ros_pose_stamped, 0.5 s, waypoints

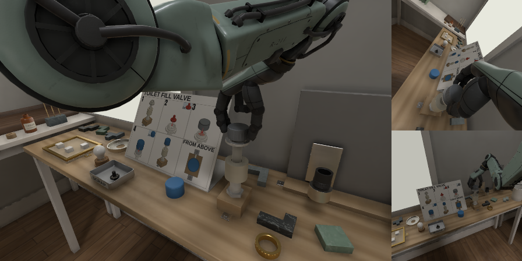R 678 14 234, 1 -1 -100, 7 100 -1, 54, tips 19 19 149, 31 93 150, 8 93 150, -13 49 80. Base. Camera 298 -230 416, 64 67 -38, 71 -70 -4
pose: {position: {x: 0.6784, y: 0.0137, z: 0.2337}, orientation: {x: 0.033, y: 0.999, z: -0.004, w: 0.004}}
gripper: {position: 0.0545}
thumb: {thumb_x: 0.0195, thumb_y: 0.0193, thumb_z: 0.1489}
index: {index_x: 0.0309, index_y: 0.0926, index_z: 0.1498}
middle: {middle_x: 0.0083, middle_y: 0.0931, middle_z: 0.1502}
ring: {ring_x: -0.0133, ring_y: 0.0486, ring_z: 0.0796}
base: {forward: 0.0000, left: 0.0000, turn_left: 0.000}

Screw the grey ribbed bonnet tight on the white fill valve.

pose: {position: {x: 0.6782, y: 0.0147, z: 0.2348}, orientation: {x: -0.220, y: 0.975, z: 0.001, w: 0.000}}
gripper: {position: 0.0439}
thumb: {thumb_x: 0.0195, thumb_y: 0.0243, thumb_z: 0.1489}
index: {index_x: 0.0309, index_y: 0.0876, index_z: 0.1498}
middle: {middle_x: 0.0083, middle_y: 0.0871, middle_z: 0.1502}
ring: {ring_x: -0.0133, ring_y: 0.0486, ring_z: 0.0797}
base: {forward: -0.0002, left: 0.0000, turn_left: 0.000}
